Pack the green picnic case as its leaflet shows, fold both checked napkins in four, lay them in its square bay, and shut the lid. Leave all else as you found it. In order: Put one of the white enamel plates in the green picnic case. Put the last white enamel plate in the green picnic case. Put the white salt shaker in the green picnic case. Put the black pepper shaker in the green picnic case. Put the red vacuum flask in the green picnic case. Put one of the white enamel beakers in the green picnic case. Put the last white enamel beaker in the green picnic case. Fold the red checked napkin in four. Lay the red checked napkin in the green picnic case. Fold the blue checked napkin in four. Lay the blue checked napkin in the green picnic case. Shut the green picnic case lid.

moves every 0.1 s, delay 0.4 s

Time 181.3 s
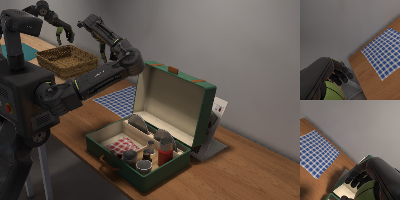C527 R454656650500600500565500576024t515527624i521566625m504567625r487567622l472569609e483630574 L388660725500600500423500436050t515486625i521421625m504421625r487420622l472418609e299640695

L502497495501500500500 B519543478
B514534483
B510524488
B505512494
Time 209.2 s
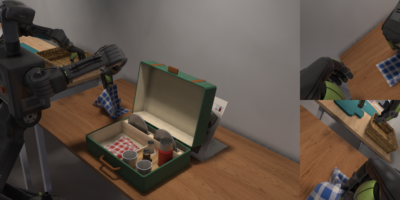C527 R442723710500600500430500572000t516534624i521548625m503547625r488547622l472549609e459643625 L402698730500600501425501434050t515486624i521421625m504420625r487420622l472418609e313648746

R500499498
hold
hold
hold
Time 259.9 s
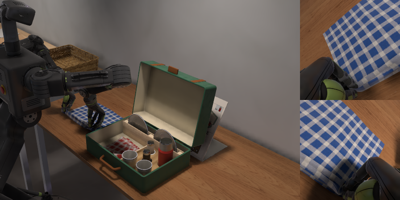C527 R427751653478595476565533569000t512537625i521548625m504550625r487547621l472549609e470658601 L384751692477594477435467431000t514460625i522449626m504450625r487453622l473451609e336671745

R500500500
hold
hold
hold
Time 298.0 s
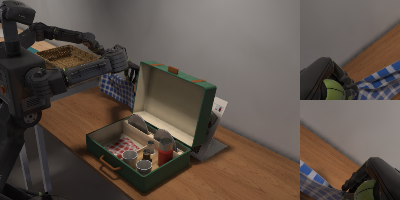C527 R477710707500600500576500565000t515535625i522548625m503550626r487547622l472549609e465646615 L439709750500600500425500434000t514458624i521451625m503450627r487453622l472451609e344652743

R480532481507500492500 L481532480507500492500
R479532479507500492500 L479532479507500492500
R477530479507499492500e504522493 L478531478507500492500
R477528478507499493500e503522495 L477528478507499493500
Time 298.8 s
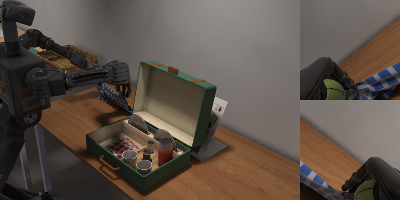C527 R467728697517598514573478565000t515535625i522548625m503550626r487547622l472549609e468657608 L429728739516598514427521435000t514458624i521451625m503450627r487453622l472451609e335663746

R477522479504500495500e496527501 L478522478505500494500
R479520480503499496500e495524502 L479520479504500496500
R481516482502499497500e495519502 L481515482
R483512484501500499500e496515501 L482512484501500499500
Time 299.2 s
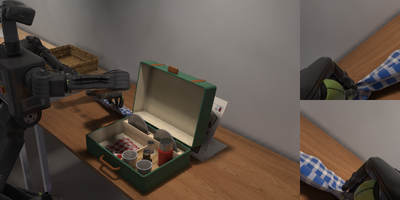C527 R458739689525594522570467563000t515535625i522548625m503550626r487547622l472549609e468668607 L420739731524595522430532437000t514458624i521451625m504451627r487453622l472451609e331674746

R487507488e497513498 L487507488
R492504492e498511496 L491505491
R496501495
hold
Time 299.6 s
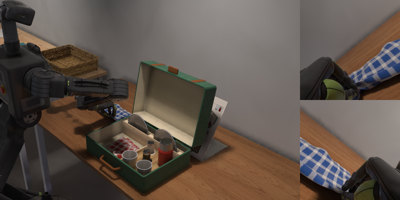C527 R449748681531591528567458561000t515535625i522548625m503550626r487547622l472549609e466678607 L411748723531591528432542439000t514458624i521451625m504451627r487453622l473451609e330683744

hold
hold
L499499499
hold
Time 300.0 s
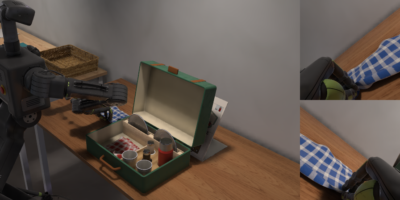C527 R444751677532591528567458561000t515535625i522548625m503550626r487547622l472549609e466683606 L406751718531591528433542439000t514458624i521451625m504451627r487453622l472451609e329686743

R500499500
hold
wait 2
Rt502517494i498493497m501497498r500503500l499503500 Lt502486494i499507497m501504497r500497500l499497501
Rt501502498i499508501m500510500r500511501l497512502 Lt501502499i500492501m500491500r499489501l497489502
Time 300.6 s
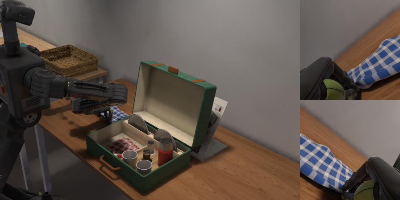C527 R445751677532591528567458561000t515535625i522548625m503550626r487547622l472549609e466683606 L406751718531591528433542439000t514458624i521451625m504451627r487453622l472451609e329686743

Rt500485499i501525501m500520500r498527501l498526501 Lt501521501i501479502m500477500r498473501l498477501
Rt500479500i500530501m500522500r499528500l501525500 Lt500527501i501475501m500475500r499472500l500474499
Rr501519499 Lt500523500i500483499m501484499r501481499l502481498
Ri499511498m500511499r502509499l502509498 Li500488498m500490499r502492499l502490499
Ri499504499r501503499l501505499 Lm500495499r501497499l502495499
Rm500504500 Lt500501500i500496500
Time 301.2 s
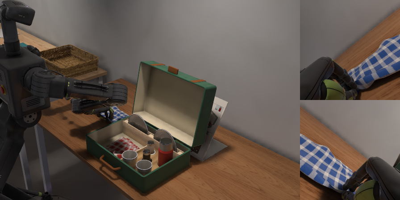C527 R445751677532591528567458561002t515536624i521551626m504556626r487555623l470557611e466682606 L406751718531591528433542439000t515459624i521447626m504445626r487445623l470444611e329686743

Ll500499500
hold
hold
hold
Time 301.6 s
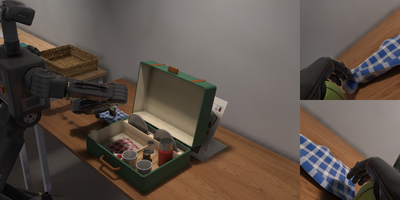C527 R445751677532591528567458561049t515514625i521579625m504578625r488580622l472581609e466682606 L406751718531591528433542439049t515486624i521422625m504421625r487421622l472419609e329686743

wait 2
R499495500 L500495499
R499488500 L500488499
R500479501500498500500 L499477501499500501500
R499472503499494501500e507477494 L498464503498500502500
R498473508497487502500e510468489 L498453507496500505500
R497479515495477503500e509463485 L496446512493500508500
R496487520493470504500e507462485 L495443516491500510500
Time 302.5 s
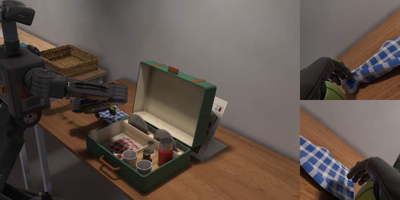C527 R444749677532591528567458561050t515514625i521579625m504579625r487580621l472582609e466682606 L406749718531591528433542439050t515486624i521421625m504420625r487420621l472418609e329685743

R495493523491466505500e505467488 L494442518489500512500
R494496525491463504500e501471495 L493443518488500513500e487472501
R494495526491462503500 L493446517488500513500e482463497
R494496526490462502500 L494456514490500510500e489463496
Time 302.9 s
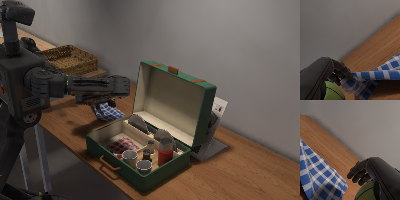C527 R444739681523593529555462575050t515514625i521579625m504579625r487580621l472582609e469669602 L405731722525594523430533437050t515486624i521421625m504420625r487420621l472418609e323672747

R494495527490463501500 L496466510493500507500
R494495527491464499500 L496482505496500505500
R493494527492464497500 L498492502498500502500
R493499523492467497500e469494548
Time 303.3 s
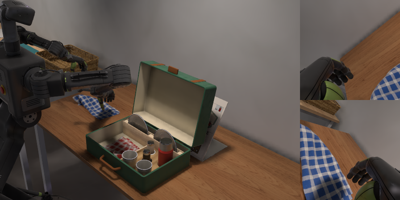C527 R441738691504597523510477597050t515514625i521579625m504579625r487580621l472582609e469655602 L402708729507600507426510433050t515486624i521421625m504420625r487420621l472418609e313655747

R494505517493474497500e481513534
R496509509495483498500e492520520
R498509503498491499500e498517510
R499507500e500511504
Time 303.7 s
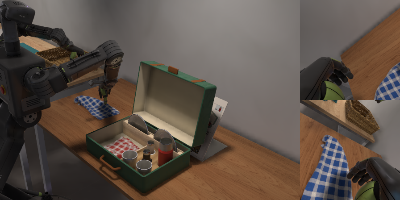C527 R438736703497600509457491590050t515514625i521579625m504579625r487580621l472582609e457637625 L401698732500600500426500433050t515486624i521421625m504420625r487420621l472418609e311648746

hold
hold
L499498499
hold
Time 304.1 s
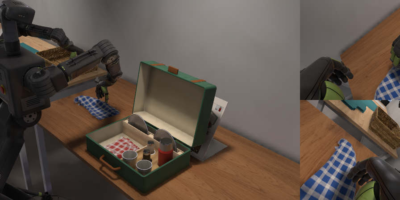C527 R436739708500600500433500575050t515514625i521580625m504579625r487580621l472582609e452643635 L401698732500600500426500433050t515486624i521421625m504420625r487420621l472418609e311648746

hold
hold
R501500498 L501499498
hold
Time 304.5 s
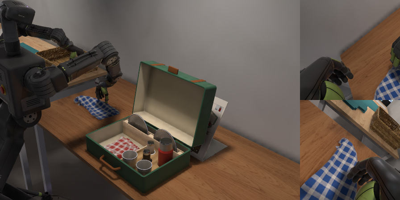C527 R436740709500600500433500574050t515514625i521580625m504579625r487580621l472582609e452644635 L401698732500600500426500433050t515486624i521421625m504420625r487420621l472418609e311648746

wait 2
R501502497
R502509494
R503515492
R503518490
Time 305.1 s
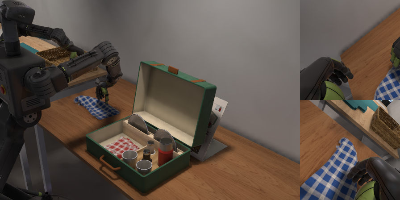C527 R436741708500600500433499575050t515514625i521580625m504579625r487580621l472582609e452644635 L401698732500600500426500433050t515486624i521421625m504420625r487420621l472418609e311648746

R504519490
R504520490 L500498498
R504519490
R503516491
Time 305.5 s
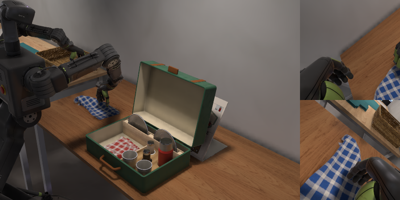C527 R437745706500600500433499575050t515514625i521580625m504579625r487580621l472582609e453647635 L401698732500600500426500433050t515486624i521421625m504420625r487420621l472418609e311648746

R502512493
R501508496
hold
R500505497
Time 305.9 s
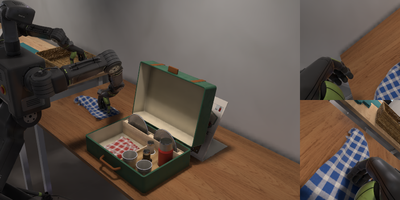C527 R439754703499600500433499575050t515514625i521580625m504579625r487580621l472582609e456653633 L401698732500600500426500433050t515486624i521421625m504420625r487420621l472418609e311648746

hold
R500504497m501500500
L500499498
Rt500498500
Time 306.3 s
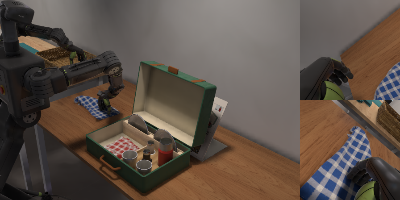C527 R439755702500600500433500575049t515515624i521580625m504580625r487580621l472582609e456655633 L401698732500600500426500433050t515486624i521421625m504420625r487420621l472418609e311648746

hold
hold
hold
R500504497500499500500
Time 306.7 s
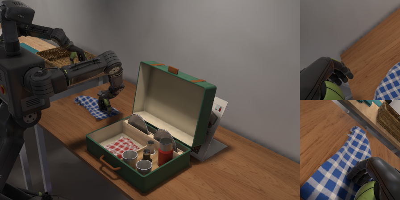C527 R440755702500600500433500575049t515515624i521580625m504580625r487580621l472582609e456655633 L401698732500600500426500433050t515486624i521421625m504420625r487420621l472418609e311648746

R500504497499499500500t500497501m500499501
R500503497499500500500
R500503497499500500500t499497501m499499501
R500504496
hold
Rm500500501
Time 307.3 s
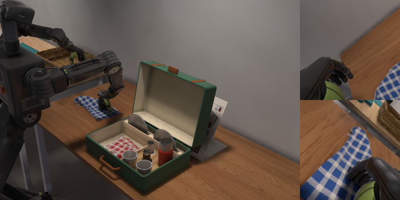C527 R440755702501600500433501574050t516515624i521580625m504579625r487580621l472582609e456654633 L401698732500600500426500433050t515486624i521421625m504420625r487420621l472418609e311648746

hold
R500504497t500498499
Rt500504499i500495500m500495500r500495500l500496500
Rt500505500
Ri500495500m500495500r500495500l500496500
Rt500505500i500495500m500495500r500495500l500496500
Rt500505500i500495500m500495500r500495500l500495500
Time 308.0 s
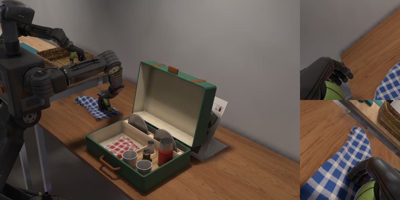C527 R439755702501600500433501574050t515514624i521579625m504579625r487580621l472581609e456654633 L401698732500600500426500433050t515486624i521421625m504420625r487420621l472418609e311648746

Ri500495500m500495500r500495500l500495500
R499503497t500505500i500495500m500496500r500495500l500495500
Rt500506500i500495500m500496500r500495500l501495500
R499503498t500507499i500495500m500496500r500495500l501495500
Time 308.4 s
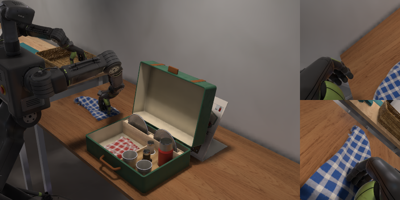C527 R440755702501600499433501574041t515517625i521573625m504573625r487572621l472575609e456654633 L401698732500600500426500433050t515486624i521421625m504420625r487420621l472418609e311648746

Ri500495500m500496500r500495500l500495500
Rt500507500i500495500m500496500r500495500l500495500
Ri500495500m500496500r500495500l500495500
R500503497t500505500i500495500m500496500r500495500l500494500
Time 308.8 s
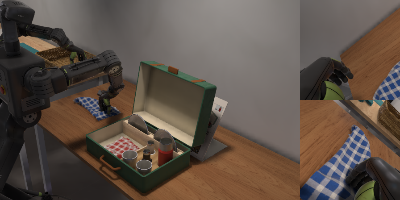C527 R440755702501600499433501574033t514519625i521567625m504568625r487566621l472569609e456654633 L401698732500600500426500433050t515486624i521421625m504420625r487420621l472418609e311648746

Rt500506500i500495500m500496500r500495500l500494500
Rt500506500i500495500m500496500r500495500l500494500
Rt500507500i500494500m500496500r500495500l500494500
Rt500505499i500494499m500495500r500495500l500494500
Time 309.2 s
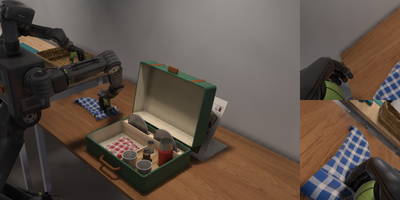C527 R440755702501600499433501574022t515525625i521562625m504563625r487560622l472562609e456654633 L401698732500600500426500433050t515486624i521421625m504420625r487420621l472418609e311648746

Rt500502499i500494499m500495500r500495500l500494500
Ri500494499m500495500r500494500
Rm500495500
Ri500496500m500495500
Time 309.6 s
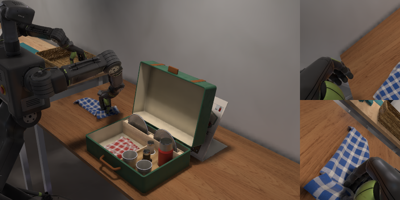C527 R440755702501600499433502574013t515529625i521556626m504558625r487554622l472554610e455654633 L401698732500600500426500433050t515486624i521421625m504420625r487420621l472418609e311648746

Ri500496499m500495500
Rt500504500i500499500m500499500
Rt501512498i500497499m501498499
Rt502519495i499494497m501497498
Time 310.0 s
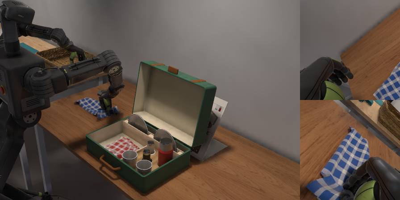C527 R440755702501600499433502574008t515529624i521550625m504553625r487548622l472550610e455654633 L401698732500600500426500433050t515486624i521421625m504420625r487420621l472418609e311648746

Rt502522493i499491496m501494497
hold
hold
Rm500495498
Rt500517495
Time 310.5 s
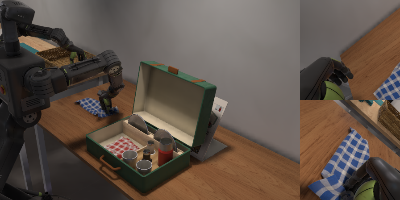C527 R440755702501600499433502574003t515531624i521548625m504551625r487547622l472549610e455654633 L401698732500600500426500433050t515486624i521421625m504420625r487420621l472418609e311648746

hold
R500498499500500500500
R499494498t501517494m500495498
R499488498i499490496e504496494
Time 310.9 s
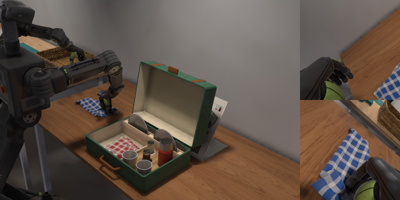C527 R440755702501600499433501574000t516534624i521548625m504549625r487547622l472549610e456654633 L401698732500600500426500433050t515486624i521421625m504420625r487420621l472418609e311648746

R499483498e505493492
R499483498t500517494e504493493
R499488499m501495498
hold
hold
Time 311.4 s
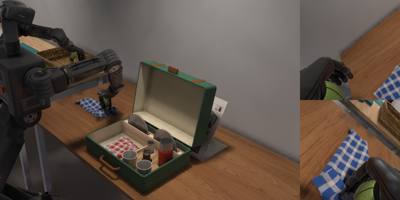C527 R440753702501600499433502574000t516534624i521549625m504549625r487547622l472549610e456653632 L401698732500600500426500433050t515486624i521421625m504420625r487420621l472418609e311648746

hold
hold
hold
R497493501 L495497503
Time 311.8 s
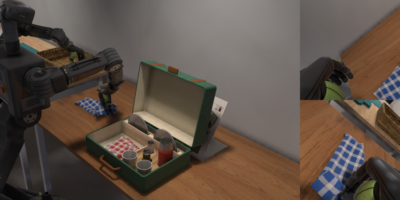C527 R440748702501600499433501574000t516534624i521549625m505549626r487547622l472549610e457650630 L401698732500600500426500433050t515486624i521421625m504420625r487420621l472418609e311648746

R493486504e500496499 L490495508
R487476508e499492499 L482493515
R483468511e496486501 L475491521
R480463514501500501500e495484501 L470490525
R479460515e495485502 L469489526
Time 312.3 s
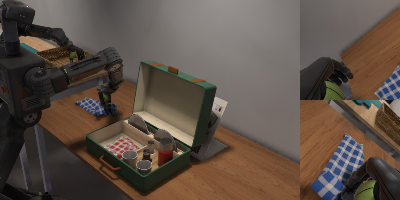C527 R439747702501600499433501574000t516534624i521549625m505549626r487547622l472549610e457649630 L400698733500600500426500433050t515486624i521421625m504420625r487420621l472418609e310648746

R479461514e495488502 L471490525
R480461514e495490502 L474490523
R481463513e495492503 L481492517
R482463513e494492504 L487494510
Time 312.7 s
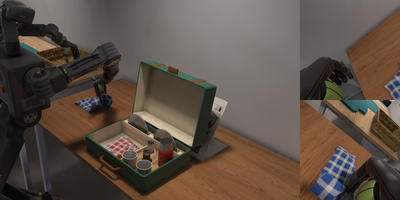C527 R431733708500600500433500574000t516534624i521549625m505549626r487547622l472549610e456644630 L389694743500600500426500433050t515486624i521421625m504420625r487420621l472418609e297650744

R483465512m500494497 L494497505
R485467511
R485467510
R484467510t500518494
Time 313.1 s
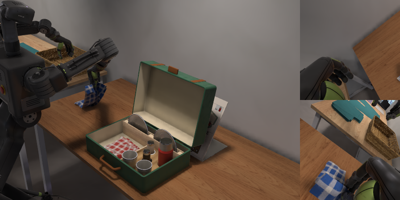C527 R423719714500600500433500574000t516534624i521549625m505549626r487547622l472549610e454638631 L380691752500600500426500433050t515486624i521421625m504420625r487420621l472418609e285653740

R484467510
R485467510
R485468509
R487471509
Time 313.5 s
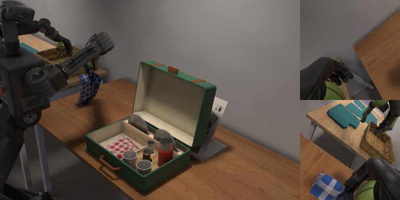C527 R417705719500600500433500574000t516534624i522549625m504549626r487547622l472549610e449632633 L378691754500600500426500433050t515486624i521421625m504420625r487420621l472418609e284654739

R490478506
R493485503
R497492501 L500498498
hold
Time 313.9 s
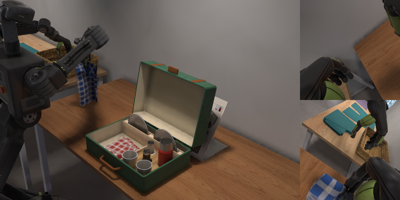C527 R409690725500600500433500574000t516534624i522549625m504549626r487547622l472549610e443626636 L378691754500600500426500433050t515486624i521421625m504420625r487420621l472418609e284654739

hold
hold
hold
hold
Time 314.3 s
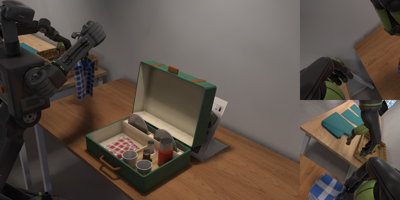C527 R407685727500600500433500574000t516534624i522549625m504549626r487547622l472549610e439624638 L378691754500600500426500433050t515486624i521421625m504420625r487420621l472418609e284654739

hold
hold
hold
hold
